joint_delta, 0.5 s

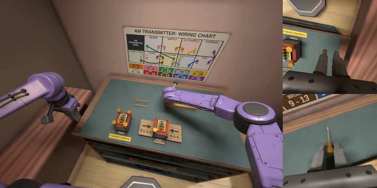R joints 87 24 66 77 -119 -68 -67, 695 -154 51, 68 -19 -71, -27 -96 0, 23. L joints 135 90 53 131 -44 -119 76, 370 340 201, 0 0 -100, 10 100 0, 17. Torso joints 763. Base. Head 5 48. Camera 129 7 663, 67 6 -74, 9 -100 0

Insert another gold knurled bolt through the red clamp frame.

R593548566603830284549477 B500500500
